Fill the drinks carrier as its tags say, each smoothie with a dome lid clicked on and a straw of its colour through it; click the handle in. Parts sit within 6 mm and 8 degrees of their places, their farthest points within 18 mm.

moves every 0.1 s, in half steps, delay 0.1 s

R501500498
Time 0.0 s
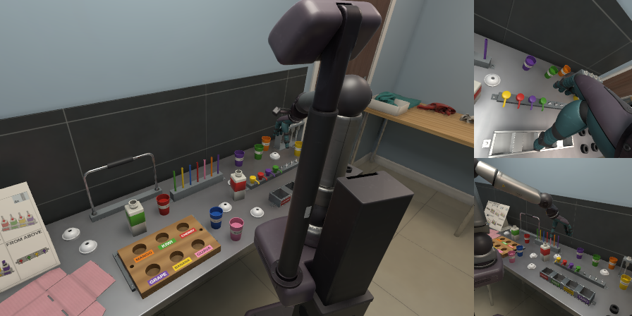C531 R555633517500600500470500596096t515488623i521606624m504606625r487607622l472604602e569548410

hold
Ri501500500r500489501l500498501
Ri502500500m501500500r500458494l502476507
Ri502500500m502500500r502437467l506446496
Rm502500500r503450448l507439468
Rl505462455
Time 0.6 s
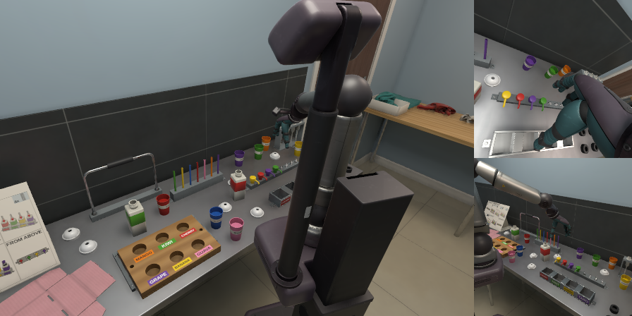C531 R555633517500600500470500596096t515488623i523605624m505606625r488550602l476562605e570548410

Rl501489465
Rl500500486
Rr500501495l501500495
R501494498l501501497
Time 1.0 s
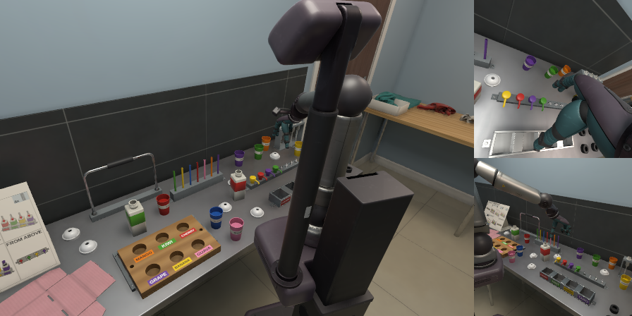C531 R555633517500600500470500596096t515488623i523606624m506606625r490539570l478538563e570548410

R501484498r500500498l501500498e500486500
R503470500r500500499l500501499e500472500
R503456500e500456500
R503442500e490450497
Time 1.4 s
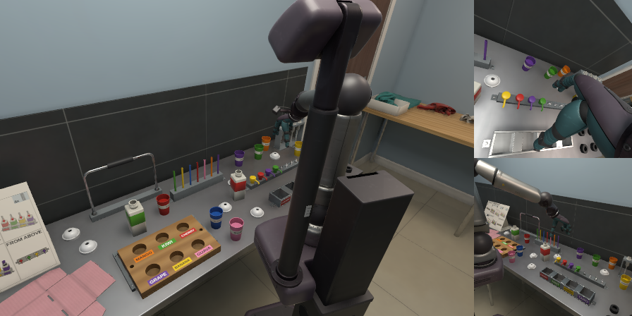C531 R555630517500600500470500596096t515488623i523606624m506606625r490540567l479538560e569545410

R501434498e485446493
R500436497e491446495
R500442497e497446498
R501444498e498446499
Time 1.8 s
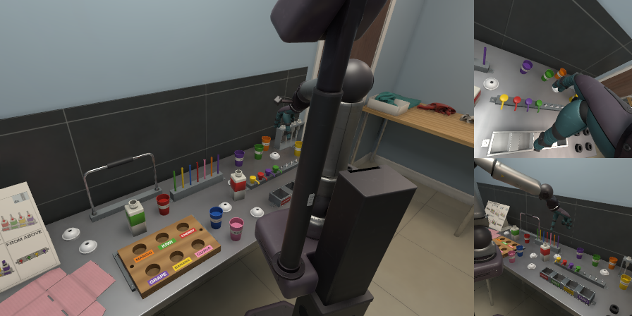C531 R555620517500600500470500596096t515488623i523606624m506606625r490540566l479539560e567536409

R503448500e502446501
R503448500e502446501
R501448498e502446501
R502444497e498446499
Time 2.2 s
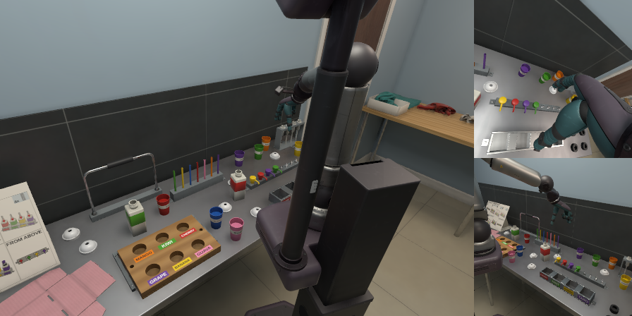C531 R555612517500600500470500596096t515488623i523606624m506606625r490540566l479539560e567527409

R501446498e501446498
R501446498e502446501
R503446500e502446501
R503448500e503446500
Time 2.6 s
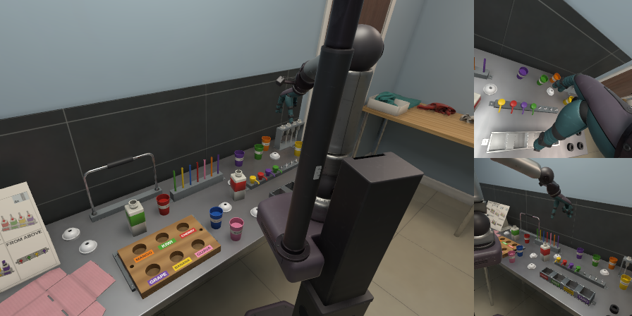C531 R555603517500600500470500596096t515488623i523606624m506606625r490540566l479539560e567519409

R501454498e510446503
R501468498e516454505
Re512472504
hold
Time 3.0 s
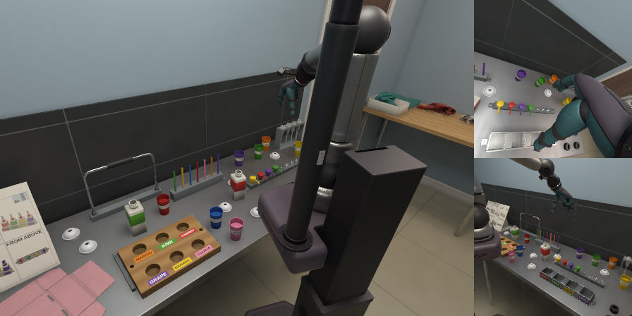C531 R555596517500600500470500596096t515488623i523606624m506606625r490540566l479539560e569511410

hold
hold
hold
hold
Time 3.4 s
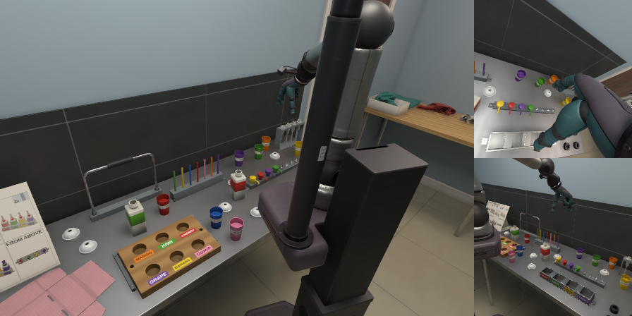C531 R555596517500600500470500596096t515488623i523606624m506606625r490540566l479539560e569511410

B500498503
B502490513
B506477528
B510464545
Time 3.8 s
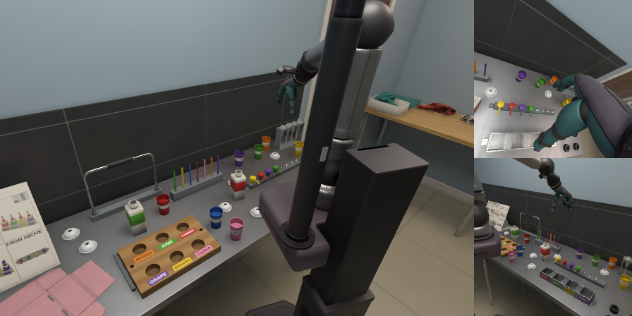C531 R553596518501600500467500594096t515488623i523606624m506606625r490540566l479539560e572511412

B512453559
B514447568
B516444572
B516445571
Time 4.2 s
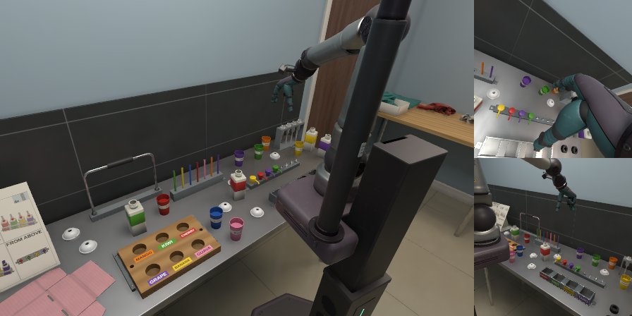C531 R551596525500600500450500587096t515488623i523606624m506606625r490540566l479539560e587511423

B514450565
B511458555
B508469541
B505482524
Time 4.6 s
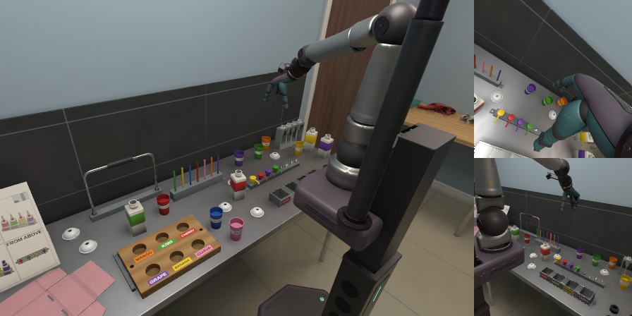C531 R546596530500600500437500578096t515488623i523606624m506606625r490540566l479539560e598511435

hold
hold
R499498494
hold
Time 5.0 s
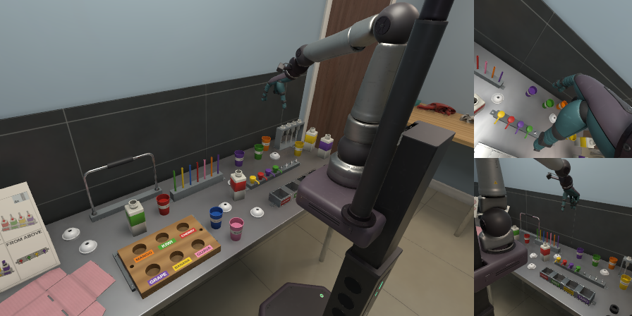C531 R544596530500600500436500577096t515488623i523606624m506606625r490540566l479539560e598511436

hold
hold
hold
hold
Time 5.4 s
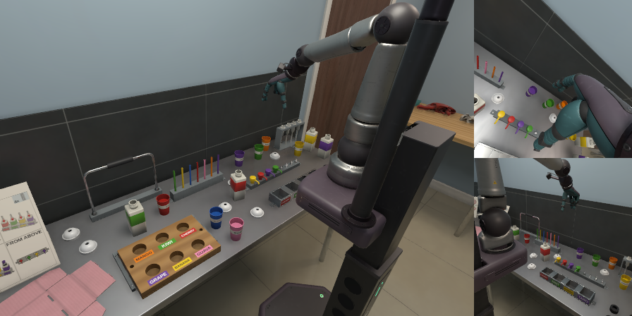C531 R545596530500600500436500577096t515488623i523606624m506606625r490540566l479539560e598511436

R498514506t500504501i500494501m500495500e551502542
R492528517t500512501i500485501m500488500
R481552531i501486501m500488500
R472574546t500512500i501495500m500488500e556526634
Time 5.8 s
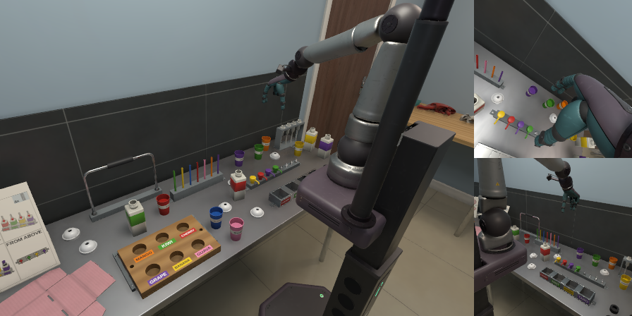C531 R544599532500600500436500577081t515498624i523592626m506596625r490540566l479539560e608512445

R460598555500498500500t500505500i500497500m500495500e525534645
R455612561500496500500i499500500m500499500e493540646
R454620563500494500500t500513500i499493500m500495499r500500498l500500498
R454622566503494500500t500502500i500498500m500498500r500500499l500500499
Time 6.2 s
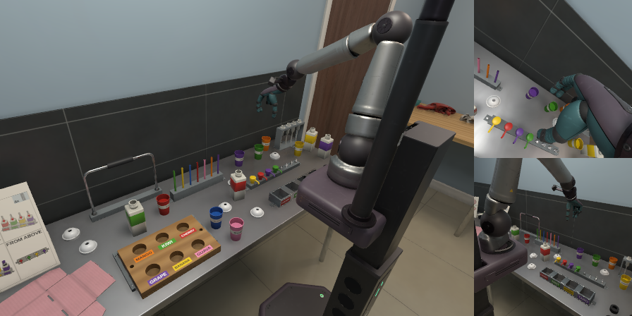C531 R537616542500600499435501576069t515506624i523589626m506590625r490540566l479539560e610518469

R456622564503494500500t500513500i500494500m500493500r500500499l500500499
R456620564t500495500i501502500m500501501r500500501l500500501
R457618565503496500500m500502500
R456618567503496500500
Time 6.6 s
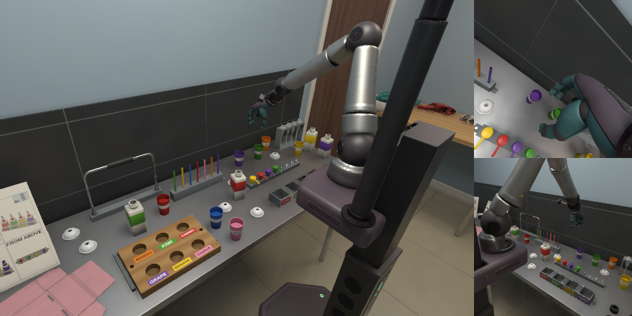C531 R529636552500600499433501574065t515508625i524588626m506588626r490540566l479539559e599527488

R456618567502496501500
R456618567502496501500
R458616568502496501500
R458616568502496501500
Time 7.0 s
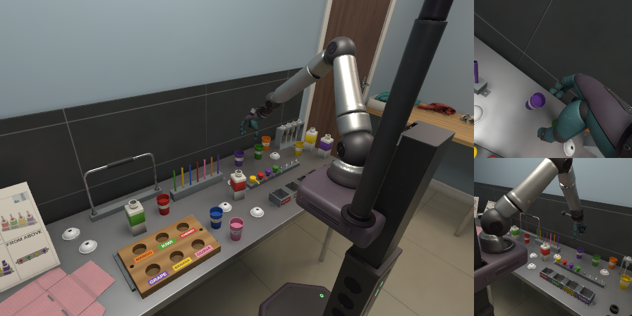C531 R522656563500600499431501572069t515505624i524589626m506589625r490540566l479539560e589542503

R460610565502496501500
R463600558
R471582548
R478560536
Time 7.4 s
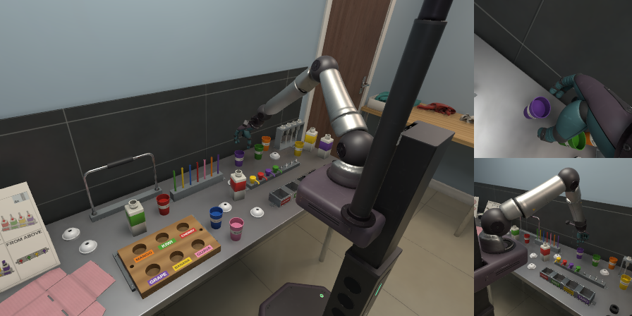C531 R515673573500600499429501571069t515505624i524589626m506589625r490540566l479539560e584560514

R487538523503500500500
hold
R499506504
R500500500
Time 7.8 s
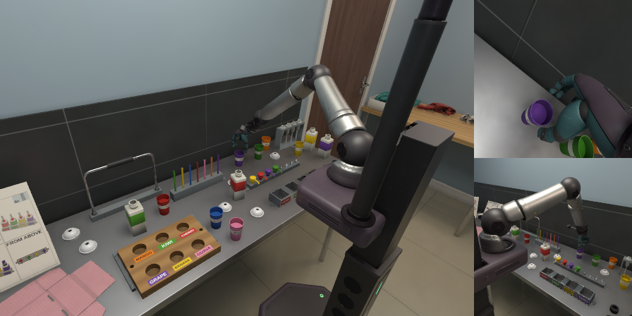C531 R513678576500600500429500571069t515505624i524589626m506589625r490540566l479539560e582565516

hold
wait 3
R502496497
hold
hold
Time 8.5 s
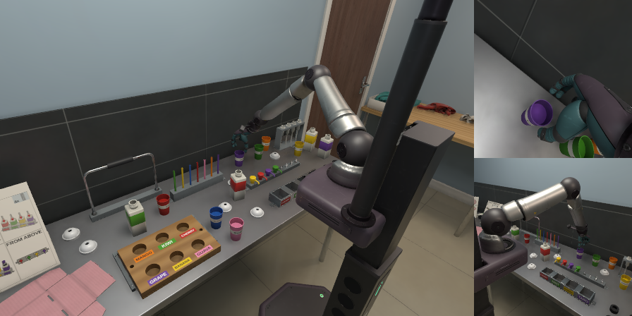C531 R513678576500600500429500571069t515505624i524589626m506589625r490540566l479539560e582565516

hold
hold
R500514497
R498532496
R499550494
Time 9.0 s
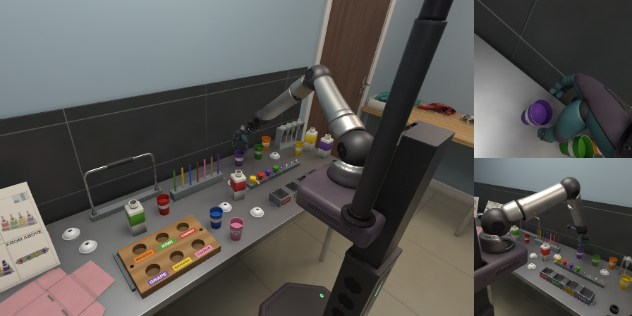C531 R513680576500600500429500571069t515505624i524589626m506589625r490540566l479539560e581566516

R498554496
R501548498
R501538498
hold
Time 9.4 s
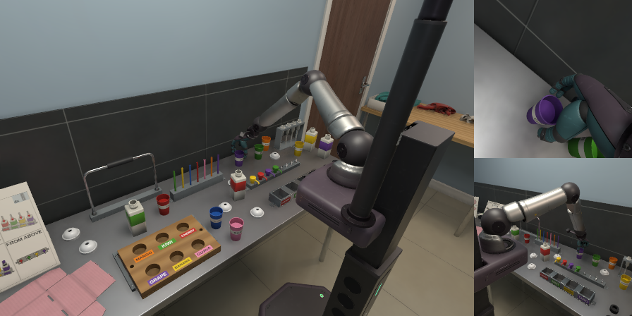C531 R513688576500600500429500571069t515505624i524589626m506589625r490540566l479539560e578571517

R501510498
hold
hold
hold
